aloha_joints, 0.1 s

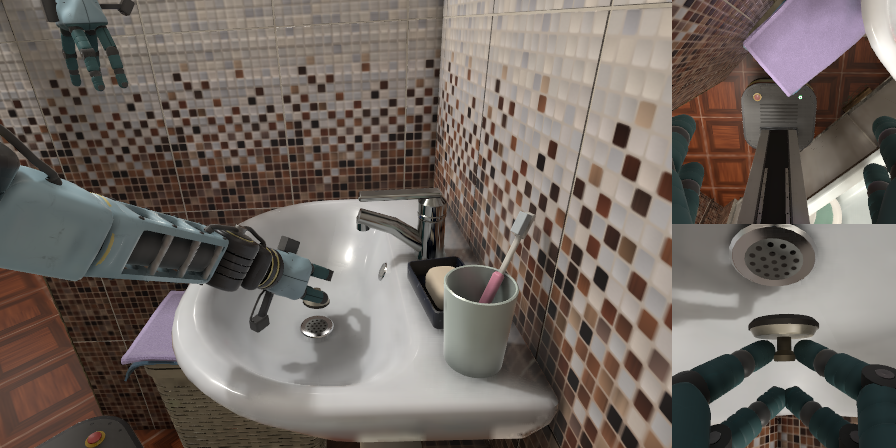R joints -8 84 -32 106 -1 -12 -11, 492 -407 790, 77 13 -62, -17 99 -1, 11, tips 19 -13 130, 19 14 130, -19 6 130, -19 -5 130. L joints 151 7 -117 98 150 -75 157, 347 -29 1120, 0 0 -100, 0 -100 0, 112, tips 19 66 131, 19 -66 131, -19 -66 131, -19 66 131. Torso joints 672. Camera 115 -866 1186, 61 66 -44, 71 -70 -5
[2.635, 0.121, -2.047, 1.716, 2.623, -1.315, 2.740, 1.00, 0.019, 0.066, 0.131, 0.019, -0.066, 0.131, -0.019, -0.066, 0.131, -0.019, 0.066, 0.131, -0.137, 1.460, -0.554, 1.846, -0.023, -0.204, -0.186, 0.10, 0.019, -0.013, 0.130, 0.019, 0.014, 0.130, -0.019, 0.006, 0.130, -0.019, -0.005, 0.130, 0.672]

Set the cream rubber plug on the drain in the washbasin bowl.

[2.635, 0.121, -2.047, 1.717, 2.623, -1.315, 2.740, 1.00, 0.019, 0.066, 0.131, 0.019, -0.066, 0.131, -0.019, -0.066, 0.131, -0.019, 0.066, 0.131, -0.057, 1.428, -0.664, 1.741, 0.012, -0.058, -0.291, 0.00, 0.019, -0.006, 0.128, 0.019, 0.002, 0.126, -0.019, -0.005, 0.125, -0.019, 0.007, 0.125, 0.672]
